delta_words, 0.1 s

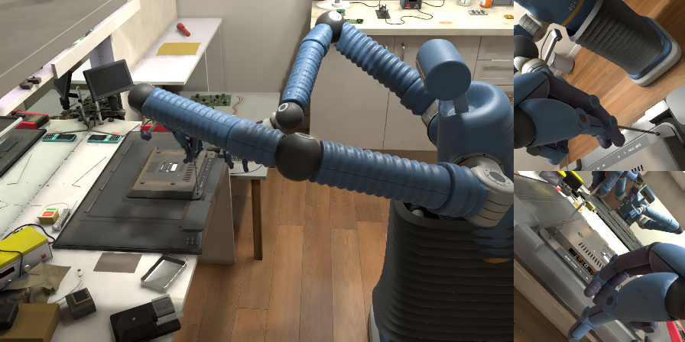R -82 865 1459, -34 94 -1, -94 -34 -3, 35, tips 15 17 144, 24 66 142, 7 66 142, -8 32 70. L -233 773 1358, -3 98 19, -99 -1 -10, 0, tips 17 -51 143, 24 -36 140, 6 -46 142, -9 -36 58. Camera 952, -1 52 85, 100 3 0

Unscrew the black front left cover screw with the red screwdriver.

Rt500500500m500500500r500500500 L down 1t500477492i494509495m498522488r500500501
